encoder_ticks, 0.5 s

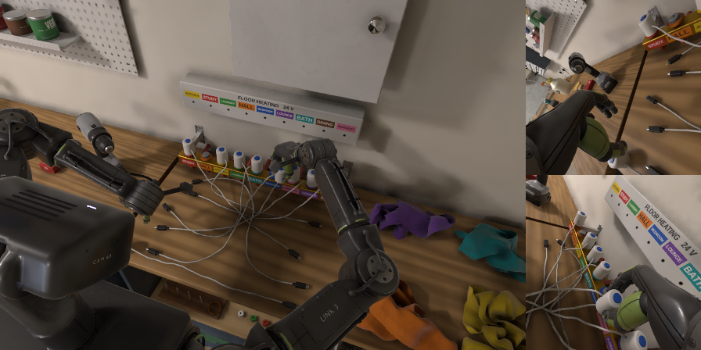R joints 81 36 -69 76 86 -58 -8, 631 -123 156, 10 12 -99, 70 70 15, 28, tips 15 24 124, 23 67 125, 6 66 125, -10 42 56, -22 42 51. L joints 113 32 -117 129 74 -106 137, 397 204 114, -3 20 -98, -68 -72 -13, 51, tips 14 -14 124, 23 -80 125, 6 -80 126, -10 -41 66, -22 -39 59. Torso joints 427. Base. Camera -59 -299 875, 66 22 -72, 33 -94 1
2973,2453,1258,2910,3026,1392,1955,28,15,24,124,23,67,125,6,66,125,-10,42,56,-22,42,51,3333,2408,721,3511,2889,836,3602,51,14,-14,124,23,-80,125,6,-80,126,-10,-41,66,-22,-39,59,427,0,0,2048

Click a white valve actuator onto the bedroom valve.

2987,2328,1263,2719,3037,1406,1862,13,17,55,113,21,51,120,5,53,120,-10,43,56,-22,42,51,3342,2481,629,3676,2897,820,3778,51,14,-13,124,24,-80,125,6,-80,126,-10,-41,66,-21,-39,59,427,0,0,2048
